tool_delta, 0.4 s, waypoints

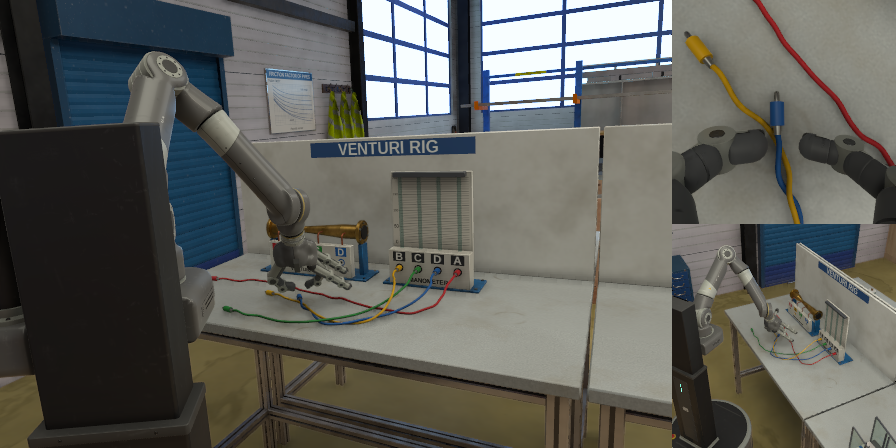R -124 435 1316, 0 88 47, 99 -6 10, 24, tips 0 -25 158, 30 124 157, 0 22 160, -30 124 158. Base. Camera 479, -1 20 98, 100 6 0

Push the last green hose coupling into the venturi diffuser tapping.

R510496517484498529501t500500500i500501499m500501500r500501498 B500500500
